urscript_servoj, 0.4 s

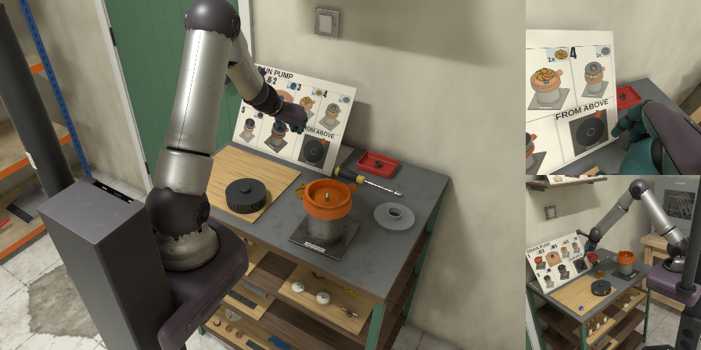R joints -14 40 4 97 103 -29 -41, 648 107 193, 29 23 -93, 65 -76 1, 31, tips 15 15 124, 15 78 125, 6 43 74, -10 40 66, -22 39 60. Torso joints 813. Base. Camera -318 -475 896, 64 46 -62, 56 -83 -4
servoj([-0.2479, 0.6960, 0.0640, 1.6992, 1.7993, -0.5044, -0.7100])
rq_move(173)
set_thumb([0.015, 0.015, 0.124])
set_index([0.015, 0.078, 0.125])
set_middle([0.006, 0.043, 0.074])
set_ring([-0.010, 0.040, 0.066])
set_little([-0.022, 0.039, 0.060])
set_torso([0.813])
set_base([0.000, 0.000, 0.0000])

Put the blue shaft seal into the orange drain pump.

servoj([-0.4458, 0.6905, 0.0993, 1.8110, 1.7476, -0.6266, -0.5158])
set_little([-0.021, 0.039, 0.059])
set_base([0.000, 0.000, 0.0001])
